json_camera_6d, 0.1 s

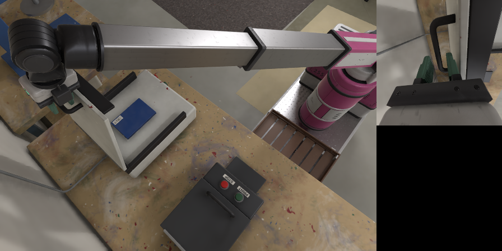R -310 -58 570, -25 42 87, 67 -58 47, 31. Camera 904, -5 -43 -90
{"arm": {"position": [-0.310, -0.058, 0.570], "rotation": [-0.703, -0.698, 0.139, 0.666, -0.577, 0.472], "gripper": 0.031}}

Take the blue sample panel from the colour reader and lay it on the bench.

{"arm": {"position": [-0.292, -0.081, 0.543], "rotation": [-0.702, -0.695, 0.153, 0.667, -0.568, 0.481], "gripper": 0.031}}
